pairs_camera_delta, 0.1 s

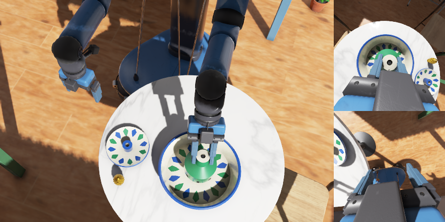R -269 -63 1131, -1 45 89, -92 -36 17, 94. L 98 130 963, -4 88 48, -100 -6 1, 37. Camera 1067, 1 -45 -89

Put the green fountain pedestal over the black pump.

R: position x=+0 y=+0 z=+0 | L: position x=+0 y=+14 z=+28 rotation rx=-0.1 ry=+0.0 rz=+0.1 grip=-10
